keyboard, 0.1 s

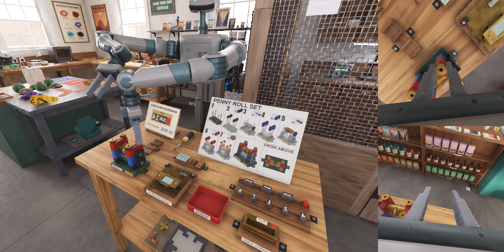R -422 220 735, -35 58 -74, -91 -1 42, 48. L -223 397 635, 1 100 1, 40 0 -92, 25. Base. Camera 538, 0 46 89, 100 1 0

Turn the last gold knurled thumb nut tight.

L> a1 q2 z11
